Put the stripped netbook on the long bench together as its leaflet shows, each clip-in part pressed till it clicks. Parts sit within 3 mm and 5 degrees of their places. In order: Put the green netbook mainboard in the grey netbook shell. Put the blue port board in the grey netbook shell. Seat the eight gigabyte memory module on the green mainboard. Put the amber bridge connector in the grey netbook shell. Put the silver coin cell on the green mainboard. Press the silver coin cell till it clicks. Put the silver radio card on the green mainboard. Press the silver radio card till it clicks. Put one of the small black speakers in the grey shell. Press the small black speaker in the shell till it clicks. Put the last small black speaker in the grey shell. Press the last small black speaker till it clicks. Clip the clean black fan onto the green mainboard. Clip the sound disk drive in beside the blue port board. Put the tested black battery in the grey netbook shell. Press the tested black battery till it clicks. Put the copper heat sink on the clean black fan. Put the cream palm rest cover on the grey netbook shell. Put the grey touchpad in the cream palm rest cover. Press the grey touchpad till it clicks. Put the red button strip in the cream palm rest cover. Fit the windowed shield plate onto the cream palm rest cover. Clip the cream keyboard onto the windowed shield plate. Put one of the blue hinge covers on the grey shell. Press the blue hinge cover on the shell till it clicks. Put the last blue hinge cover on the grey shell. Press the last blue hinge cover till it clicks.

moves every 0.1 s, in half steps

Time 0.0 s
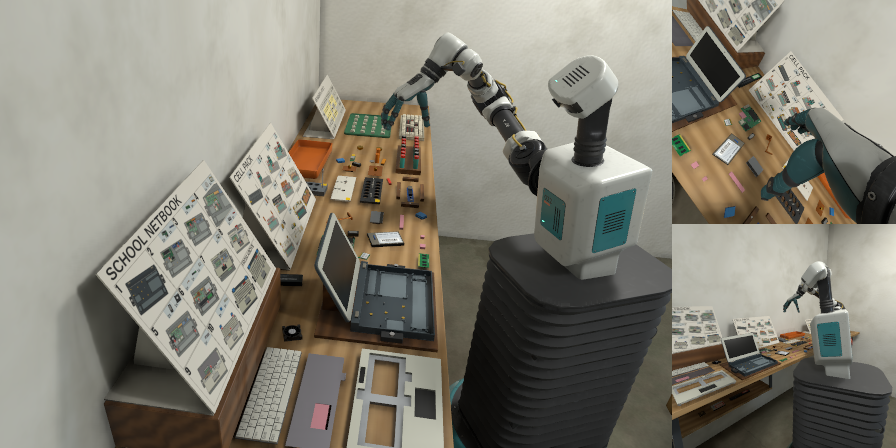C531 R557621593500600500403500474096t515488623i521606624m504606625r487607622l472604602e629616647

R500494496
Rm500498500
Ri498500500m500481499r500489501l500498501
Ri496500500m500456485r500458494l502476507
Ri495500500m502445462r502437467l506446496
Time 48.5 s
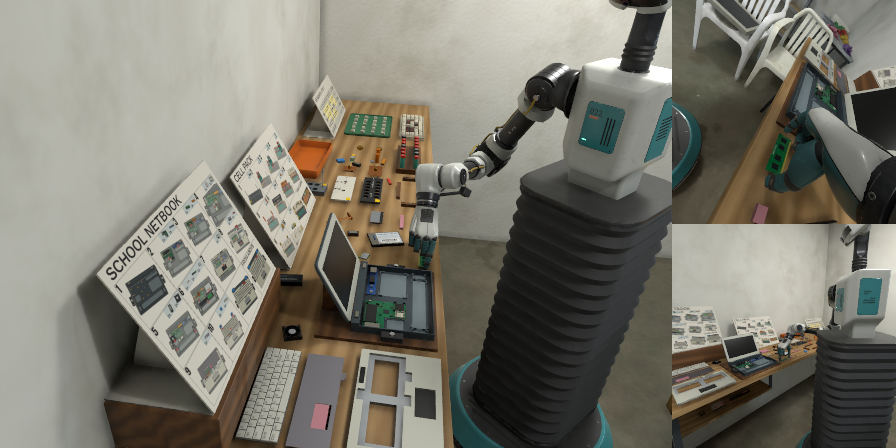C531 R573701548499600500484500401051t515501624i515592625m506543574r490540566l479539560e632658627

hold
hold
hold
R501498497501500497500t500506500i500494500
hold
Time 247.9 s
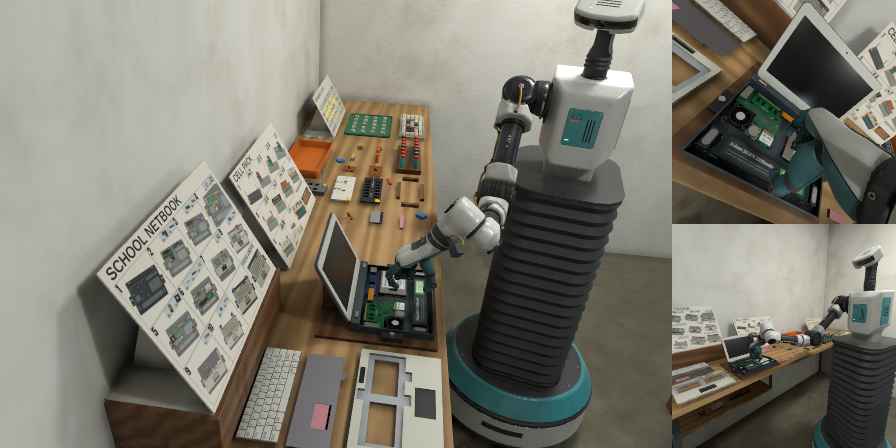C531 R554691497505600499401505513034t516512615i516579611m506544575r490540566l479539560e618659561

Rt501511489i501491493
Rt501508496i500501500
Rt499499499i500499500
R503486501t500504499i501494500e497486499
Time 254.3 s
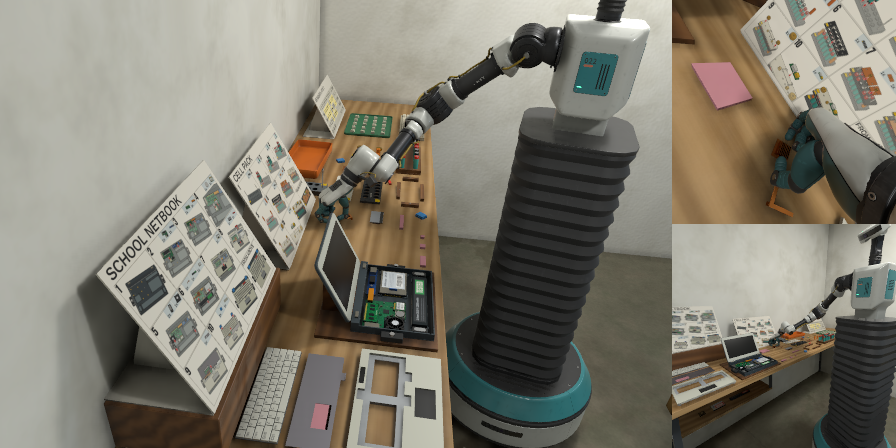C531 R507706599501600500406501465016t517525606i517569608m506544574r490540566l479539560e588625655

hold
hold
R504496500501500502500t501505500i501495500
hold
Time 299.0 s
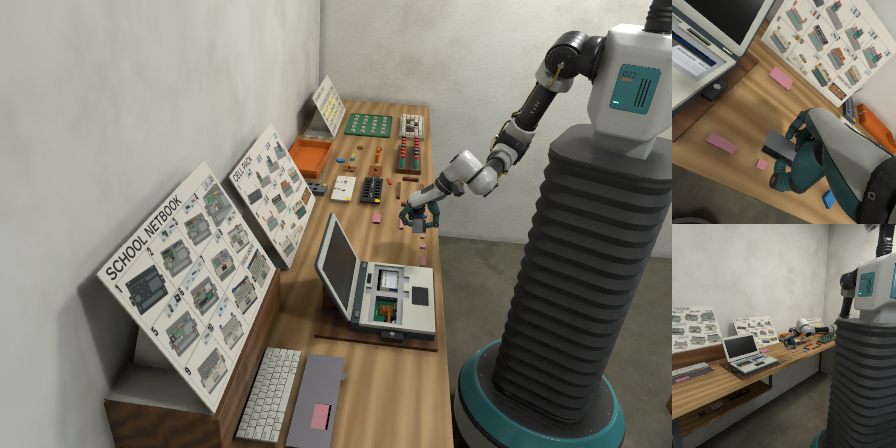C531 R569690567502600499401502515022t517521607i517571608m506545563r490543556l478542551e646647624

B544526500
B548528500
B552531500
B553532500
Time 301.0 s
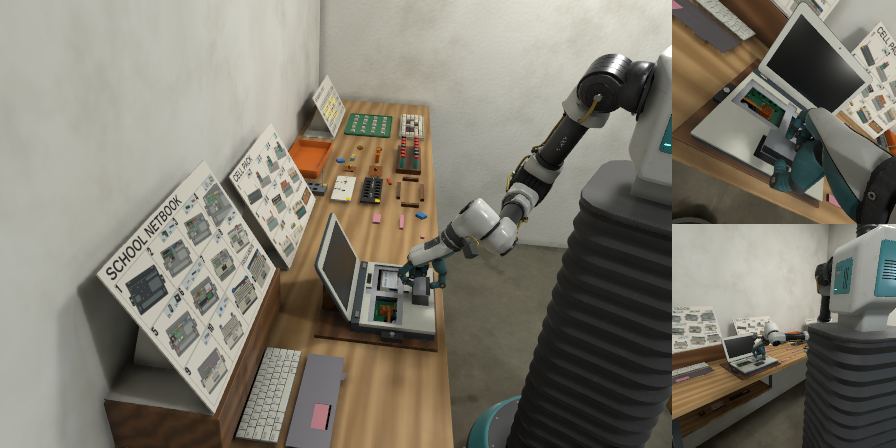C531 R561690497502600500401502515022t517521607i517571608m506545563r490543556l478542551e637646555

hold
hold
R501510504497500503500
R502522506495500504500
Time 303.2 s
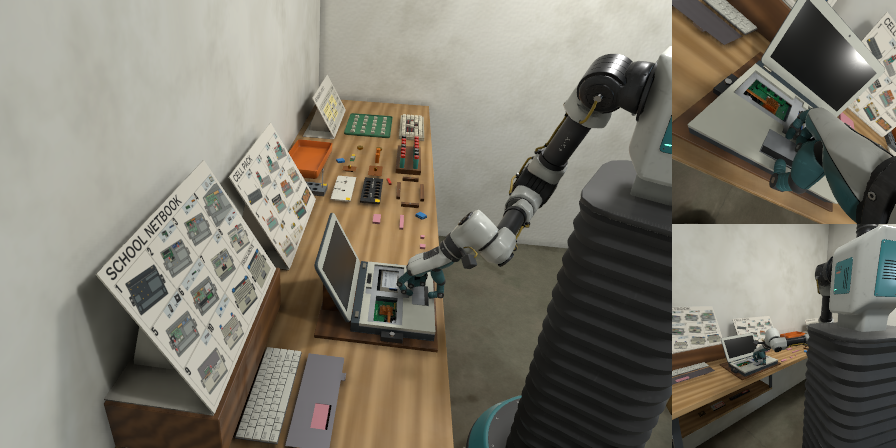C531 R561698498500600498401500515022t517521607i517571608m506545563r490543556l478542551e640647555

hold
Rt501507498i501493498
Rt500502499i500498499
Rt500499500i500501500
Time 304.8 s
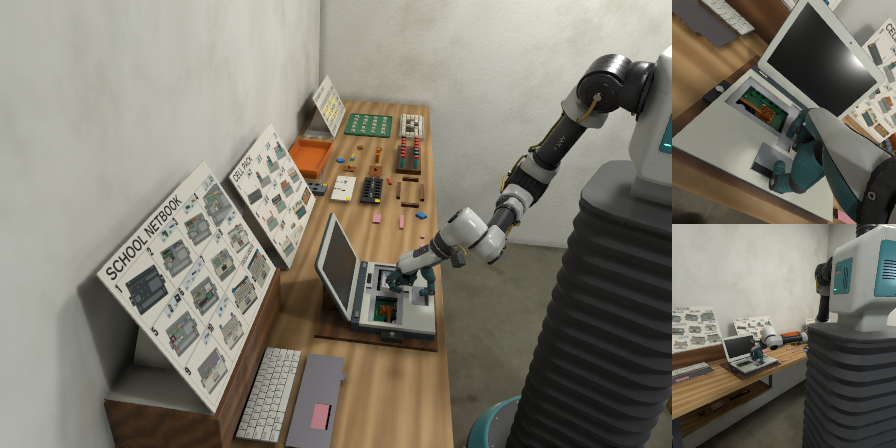C531 R555697499501600501401500514024t517519607i516574608m506543573r490541561l478540556e634646554

Rr500500502l500500502
Rr500500502
Rr500500502l501500501
R499502498498498501500r500500502l501500501
R501506497
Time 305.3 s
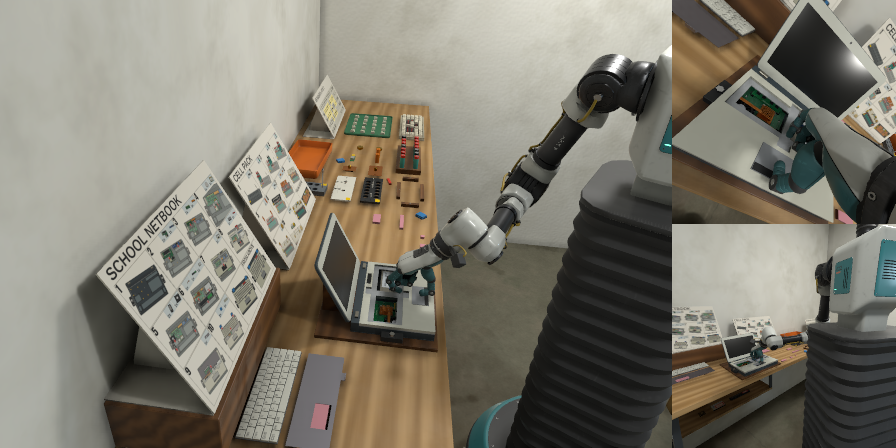C531 R555697499500600500401500514025t517519607i516574608m506544574r490541565l479540559e634646555

R501512497r500499501l500499501
R501514497
R501518497
R500526500
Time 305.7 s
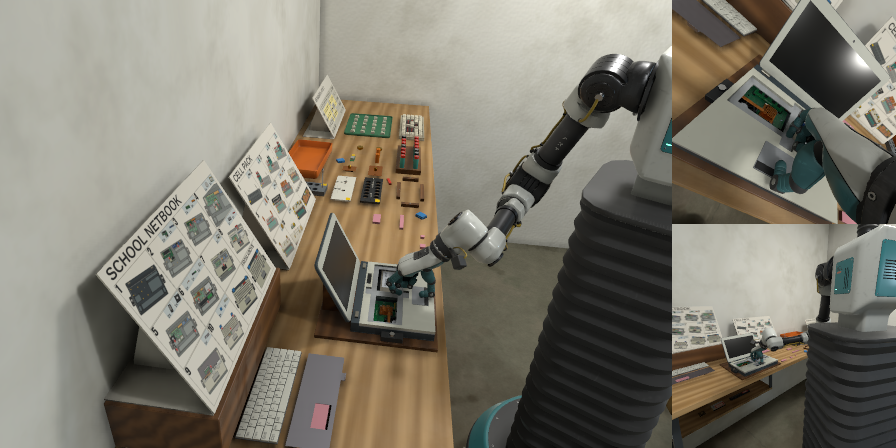C531 R555698498500600499401500513024t516520606i516574608m506544574r490540566l478539560e635646554

R500530500
R499532503
R499532503
Rt503498502
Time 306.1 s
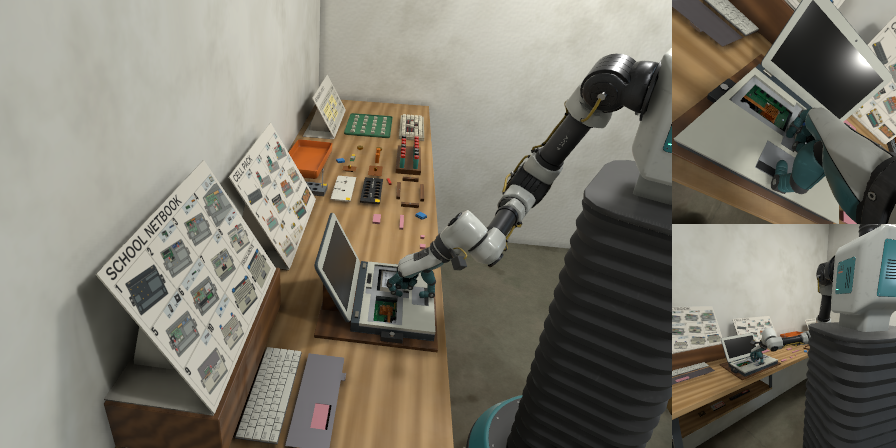C531 R555699498501600499401501513023t514521605i516574608m506544574r490540566l478539560e634646554

hold
hold
R498520505t504497502
R498508505t505497502
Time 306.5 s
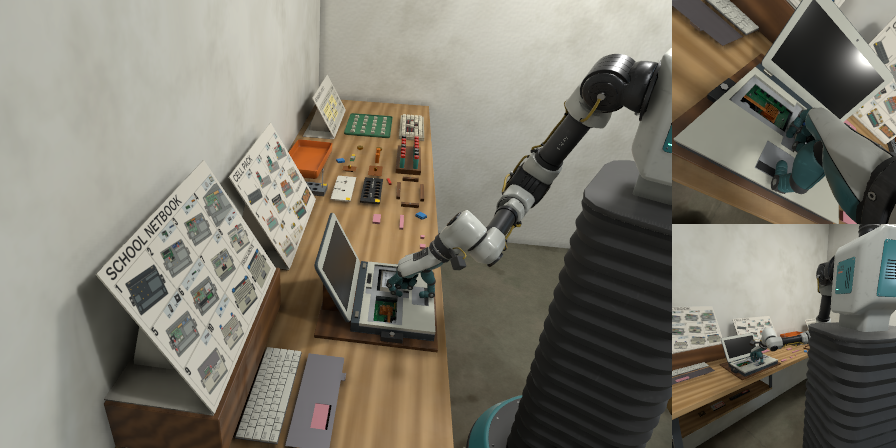C531 R555699498502600499401502513024t515520606i516574608m506544574r490540566l478539560e634646553

R500496504
R501486502t504498502
R502474499
R503464497t501500501
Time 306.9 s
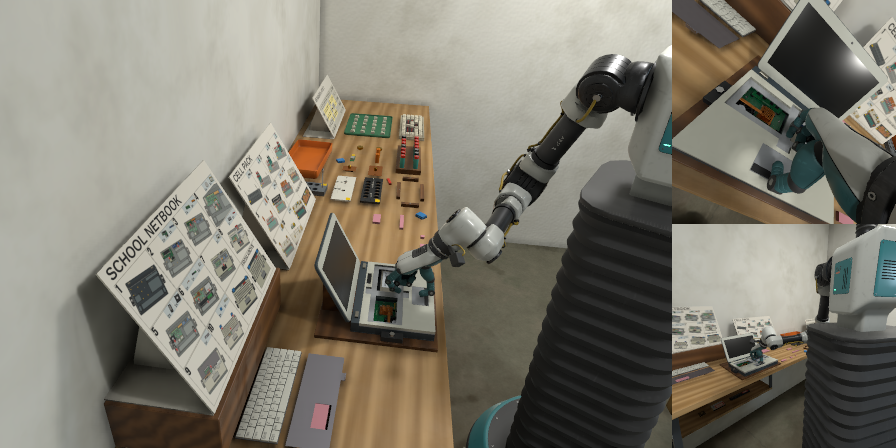C531 R554697499501600500401501513026t519518608i516574608m506544574r490540566l478539560e633646555

R506466498t498501499
R504476499
Rt498501499
R499494498
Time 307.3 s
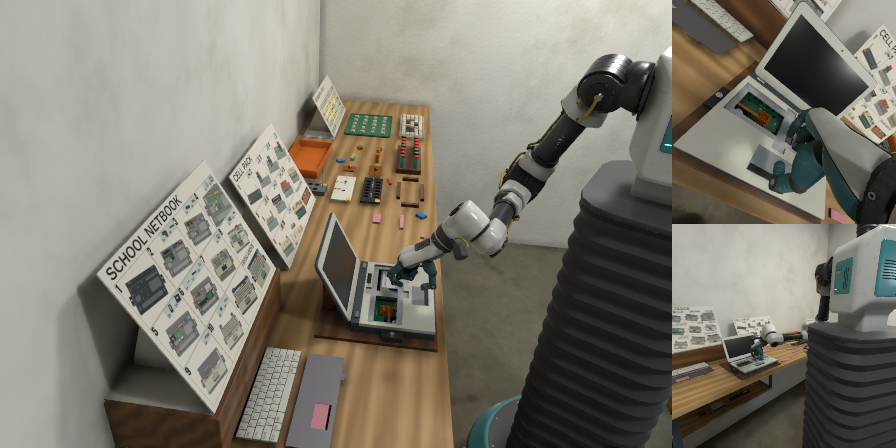C531 R555692499500600500401500513025t517519607i516574608m506544574r490540566l478539560e633645557

hold
hold
hold
R501494497t499496500i499504500
R501490497
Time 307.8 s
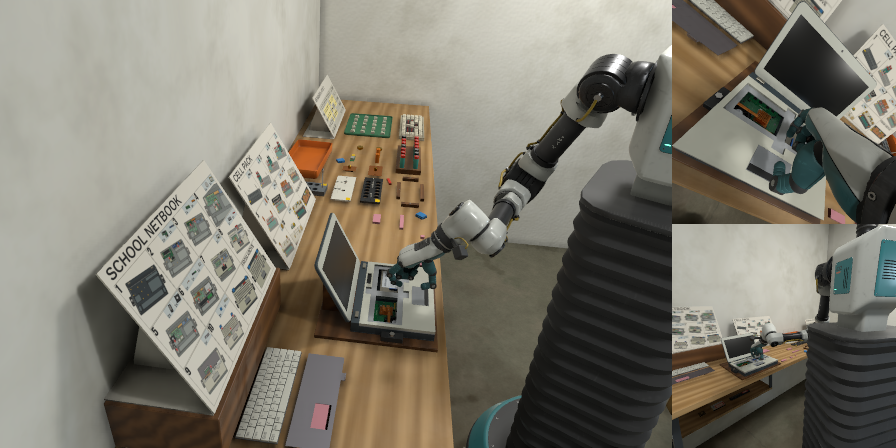C531 R555692498500600500401500513028t516517607i516576608m506544574r490540566l478539560e632645557

hold
Rt500499500i500501500
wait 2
B501499497
B503495487
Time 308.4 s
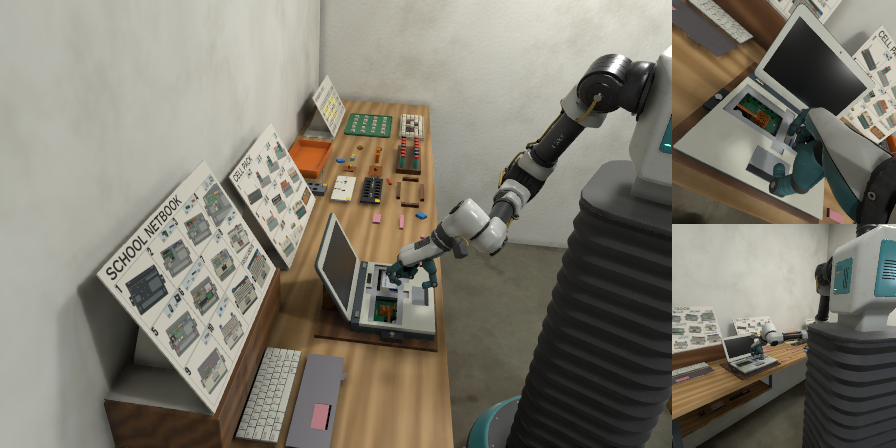C531 R555691499500600500401500514030t516516607i516578608m506544574r490540566l478539560e632644557

B505489472
B508483457
B511478445
B512473434
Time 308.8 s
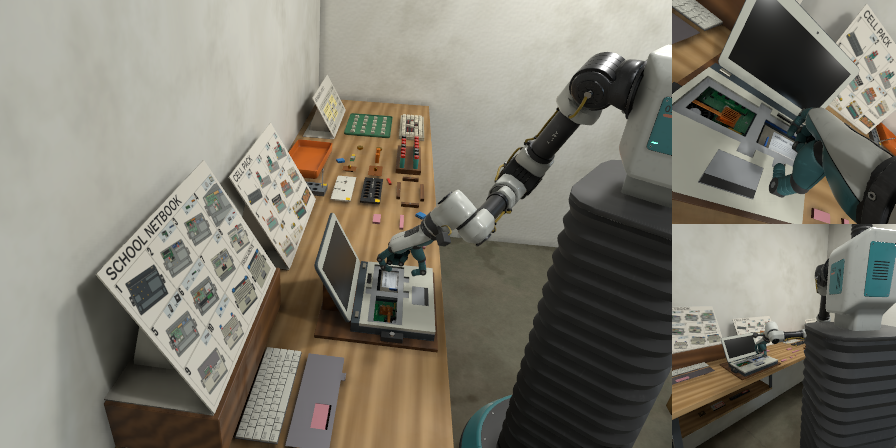C531 R550691512500600500403500522030t516516607i516578608m506544574r490540566l478539560e632644565

B513470427
B514469424
B514469423
B513470426
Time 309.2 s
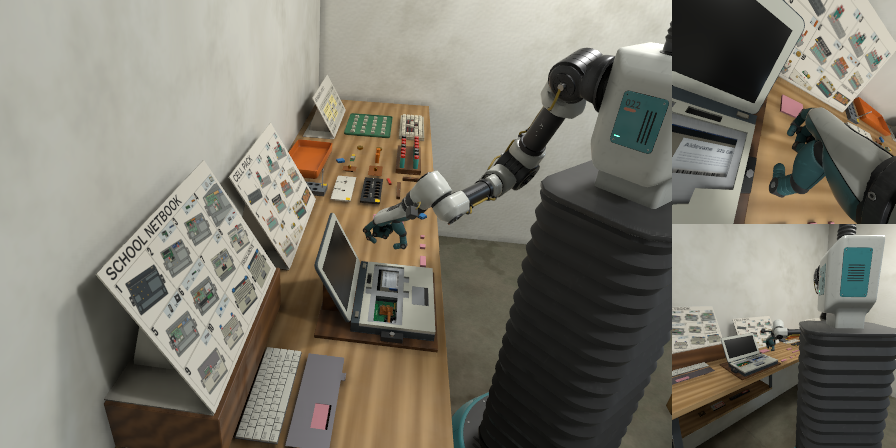C531 R542691548500600500410500544030t516516607i516578608m506544574r490540566l478539560e634644579

B512472431
B511476439
B509481452
B507486466
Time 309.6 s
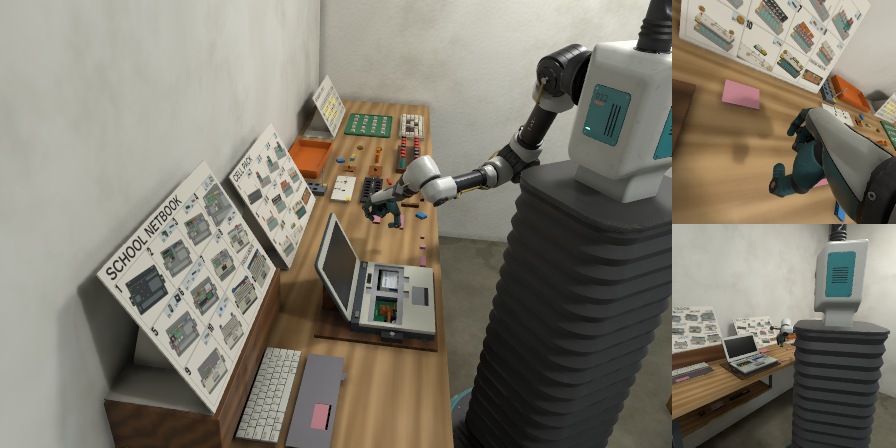C531 R543691576500600499420500559030t516516607i516578608m506544574r490540566l478539560e639644589

B504492481
hold
hold
hold
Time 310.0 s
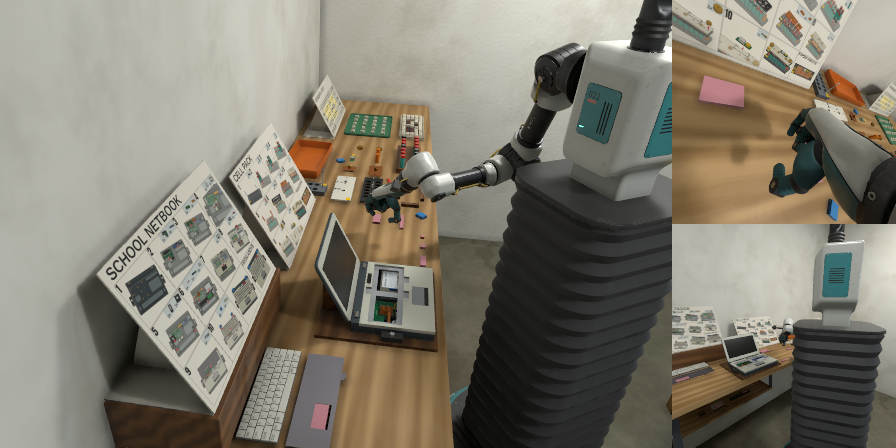C531 R543691581500600500422500562030t516516607i516578608m506544574r490540566l478539560e640645591

R500498500
hold
hold
hold
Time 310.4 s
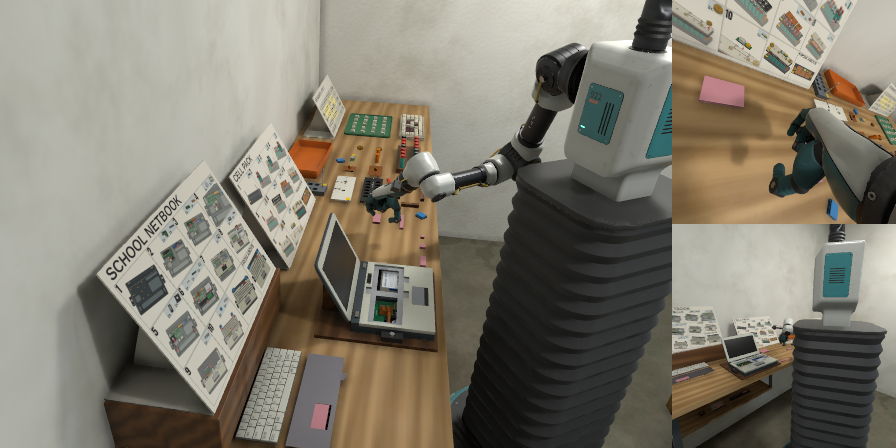C531 R543691581500600500422500562030t516516607i516578608m506544574r490540566l478539560e640644592

hold
hold
R488496473502506499500
R473496446502512499500
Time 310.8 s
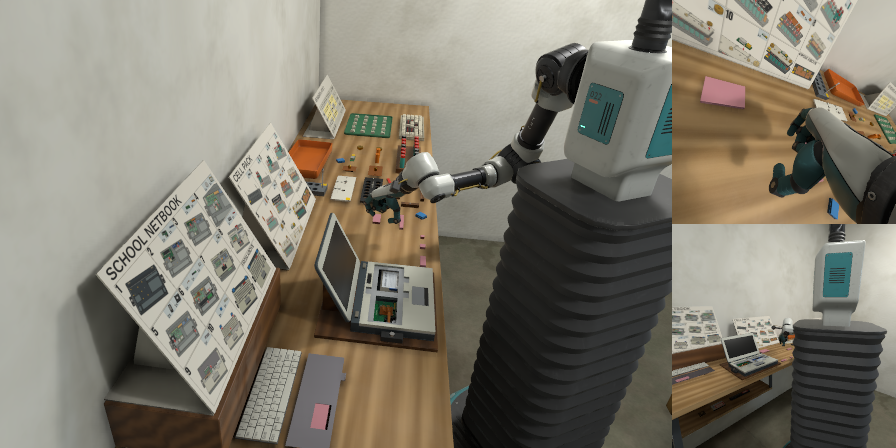C531 R543691580500600500422500563030t516516607i516578608m506544574r490540566l478539560e639645590

R459498408502522499500
R454500389503528497500
R450500371503534497500
R451498373505536496500
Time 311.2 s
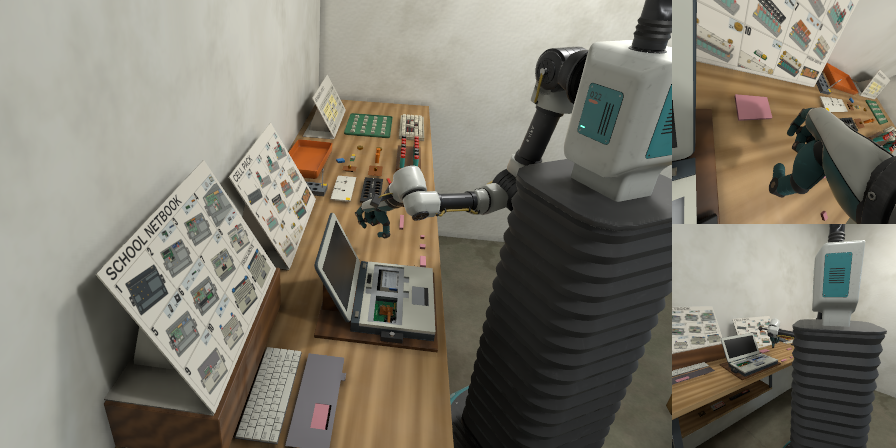C531 R535691561502600501434500575030t516516607i516578608m506544574r490540566l478539560e629653560

R459498408505538496500
R475496460502536495500
R499498537501530497500
R518498596501520497500
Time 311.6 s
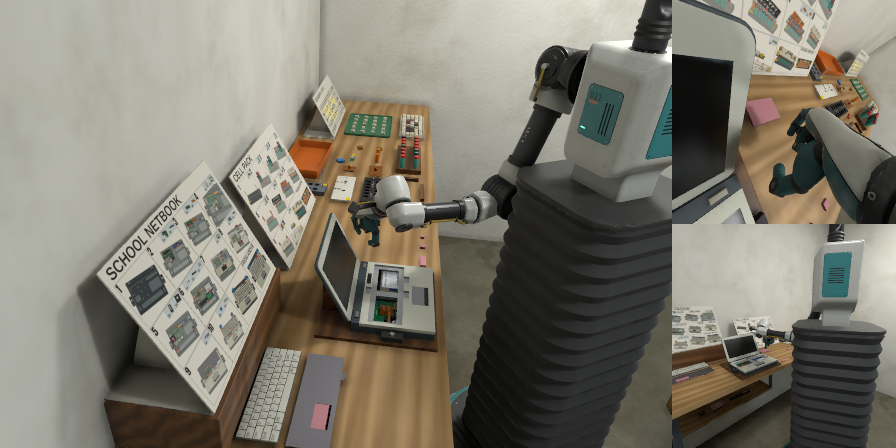C531 R529691551505600502453500588030t516516607i516578608m506544574r490540566l478539560e618651545

R532498631501512497500
R533494635499510498500
R535494634502510499500
R534496630502510499500
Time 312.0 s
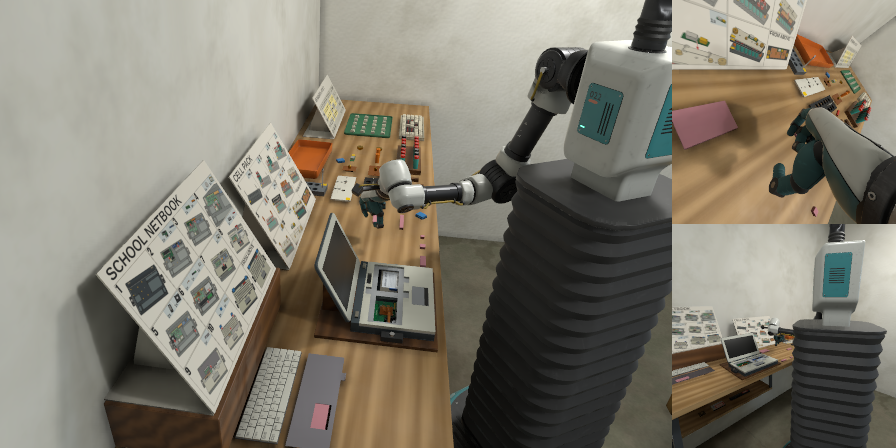C531 R536691580506600503461500592030t516516607i516578608m506544574r490540566l478539560e621651568

R532496631502512499500
R531496634501512497500
R531496634501512497500
R532496633501510497500
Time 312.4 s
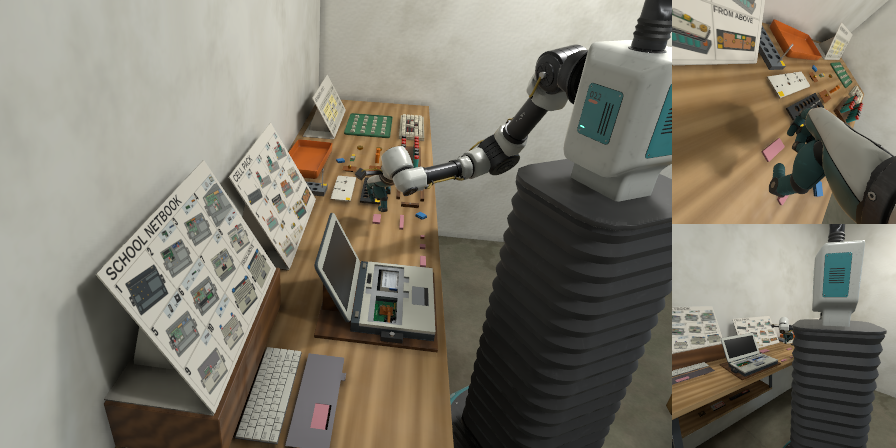C531 R542692605507600502468500595030t516516607i516578608m506544574r490540566l478539560e625641595

R532496633502510499500
R532494633502510499500
R530496632500512500500
R531494634499512498500
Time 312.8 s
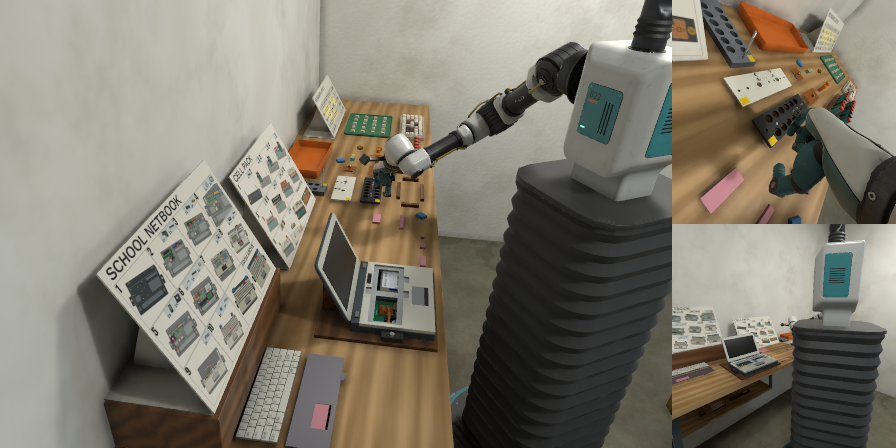C531 R547692628508600502473500596030t516516607i516578608m506544574r490540566l478539560e627621618

R531496634501512497500
R531494634501510497500
R530494632501510497500
R531494634502512499500
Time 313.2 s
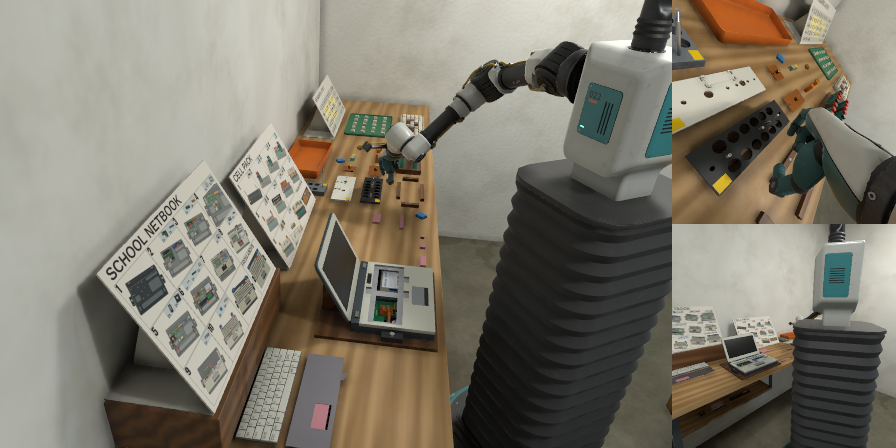C531 R554692656510600502481500598030t516516607i516578608m506544574r490540566l478539560e622598630

R531498629502512499500
R530502621502510499500
R525516589500508500500
R517530558
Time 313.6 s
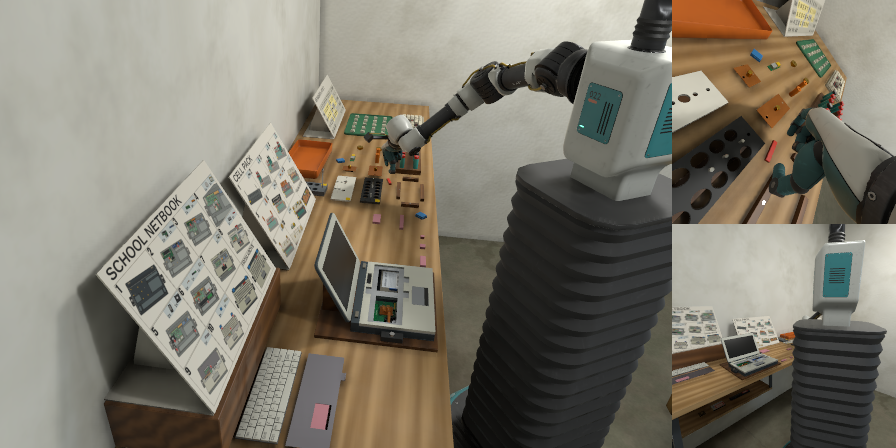C531 R558694678510600501488501599030t516516607i516578608m506544574r490540566l478539560e622599629

R510528520
hold
R502500493
R502496493502500499500
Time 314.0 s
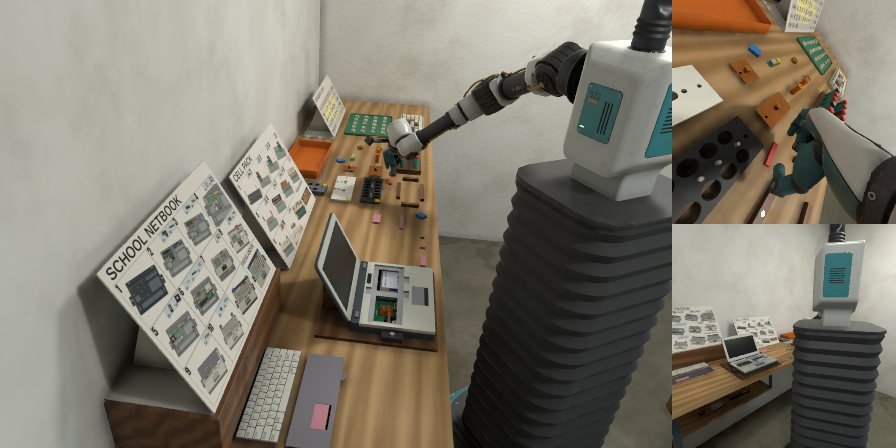C531 R559697679510600501488500599030t516516607i516578608m506544574r490540566l478539560e623607626

hold
hold
R500516496
R500534496
